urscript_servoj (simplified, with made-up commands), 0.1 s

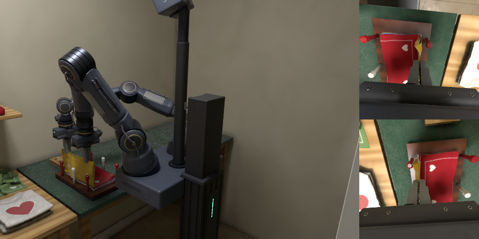R joints -39 82 33 41 -46 81 -115, 454 261 164, 0 0 -100, 0 -100 0, 2. L joints 59 15 57 136 -49 46 35, 293 259 164, 0 0 -100, 0 100 0, 2. Torso joints 573. Base. Camera -721 878 680, 60 -76 -27, -78 -63 4
right: servoj([-0.6731, 1.4391, 0.5707, 0.7238, -0.8113, 1.4088, -2.0075])
right: rq_move(251)
left: servoj([1.0276, 0.2651, 0.9902, 2.3667, -0.8503, 0.8068, 0.6061])
left: rq_move(251)
set_torso([0.573])
set_base([0.000, 0.000, 0.0000])

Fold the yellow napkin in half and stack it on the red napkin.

right: servoj([-0.6263, 1.4199, 0.5752, 0.8114, -0.8119, 1.3288, -1.9928])
right: rq_move(254)
left: servoj([0.9127, 0.3356, 0.9215, 2.3822, -0.9765, 0.8282, 0.7766])
left: rq_move(255)
set_base([0.000, 0.000, 0.0001])
